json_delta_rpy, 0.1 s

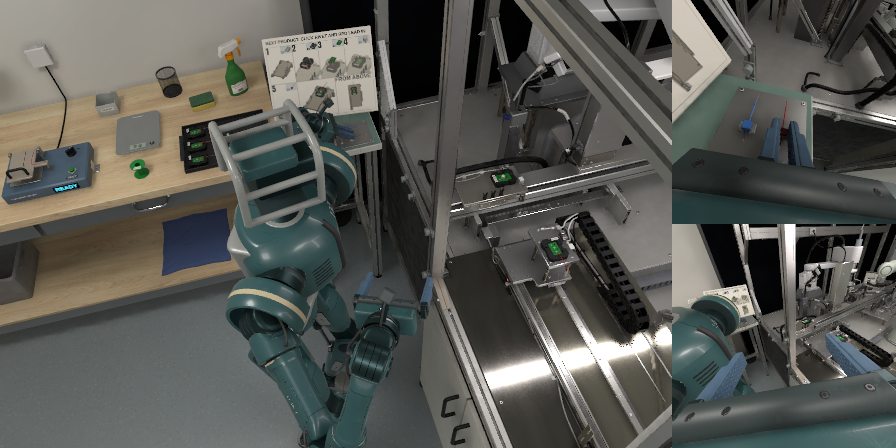R 327 -141 432, 3 96 -28, 99 1 15, 110. L -18 677 27, 72 38 -58, 47 -88 0, 11. Base. Camera 450 -717 1368, -24 58 -78, 96 27 -9

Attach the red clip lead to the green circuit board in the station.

{"left": {"position": {"x": 2.2, "y": -1.0, "z": 10.8}, "grip": 0.00}}
